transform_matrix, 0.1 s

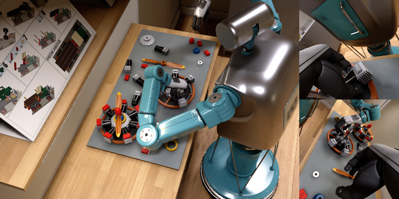R 420 -197 215, -1 1 -100, 7 100 1, 38, tips 15 20 124, 21 73 126, 4 74 126. L 331 152 83, -7 4 -100, 60 80 -1, 27, tips 15 -26 124, 21 -68 125, 4 -68 125. Base. Camera -181 997 1427, 38 -46 -81, -83 -56 -7
right matrix: -0.998 0.067 -0.006 0.420 0.066 0.998 0.007 -0.197 0.006 0.006 -1.000 0.215; gripper: 0.038; thumb: 0.015 0.020 0.124; index: 0.021 0.073 0.126; middle: 0.004 0.074 0.126
left matrix: -0.799 0.598 -0.066 0.331 0.597 0.801 0.039 0.152 0.076 -0.008 -0.997 0.083; gripper: 0.027; thumb: 0.015 -0.026 0.124; index: 0.021 -0.068 0.125; middle: 0.004 -0.068 0.125
base: 0.000 0.000 0.000

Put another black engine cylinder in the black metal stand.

right matrix: -0.998 0.066 -0.006 0.420 0.066 0.998 0.007 -0.197 0.006 0.006 -1.000 0.215; index: 0.021 0.072 0.126; middle: 0.004 0.073 0.125
left matrix: -0.800 0.598 -0.050 0.331 0.597 0.801 0.033 0.152 0.060 -0.003 -0.998 0.079; gripper: 0.012; thumb: 0.016 -0.045 0.118; index: 0.020 -0.054 0.121; middle: 0.004 -0.061 0.122
